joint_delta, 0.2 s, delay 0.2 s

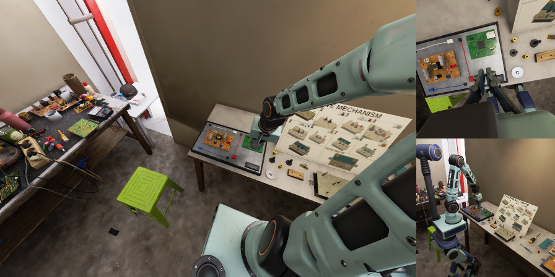R joints 13 9 31 135 -17 27 29, 399 93 932, 21 1 -98, 4 -100 0, 7. Torso joints 335. Base. Camera -12 162 1462, 56 22 -80, 37 -93 0

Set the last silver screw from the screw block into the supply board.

R383577535434394523655493 B500500500
